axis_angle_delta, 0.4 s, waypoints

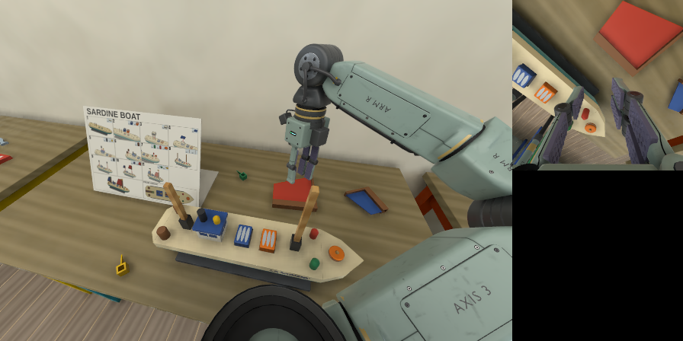R 592 -21 994, -17 -2 -98, 71 -69 -11, 39. Base. Head 12 44. Camera 236 17 1333, 70 15 -70, 21 -98 0

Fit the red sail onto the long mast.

position: 2.1 -0.6 -5.9; rotation: -0.18 -0.05 0.98 31.4
base: 0.0 0.0 0.0
